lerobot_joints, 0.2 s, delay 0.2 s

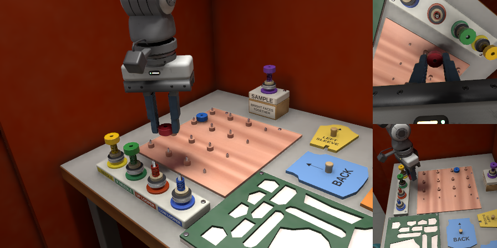R joints 8 30 119 0 31 -12, 514 -59 100, 1 0 -100, -8 100 0, 26. Torso joints 526. Base. Camera 7 -243 368, 86 25 -45, 23 -97 -9
{"j1.pos": 7.5, "j2.pos": 29.6, "j3.pos": 118.8, "j4.pos": 0.4, "j5.pos": 31.3, "j6.pos": -12.2, "grip.pos": 24, "t1.pos": 525.8, "forward.pos": 0.0, "left.pos": 0.0, "turn_left.pos": 0.0}

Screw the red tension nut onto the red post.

{"j1.pos": 8.0, "j2.pos": 24.9, "j3.pos": 129.5, "j4.pos": 0.5, "j5.pos": 25.8, "j6.pos": -25.0, "grip.pos": 15, "t1.pos": 525.7, "forward.pos": 0.0, "left.pos": 0.0, "turn_left.pos": 0.0}
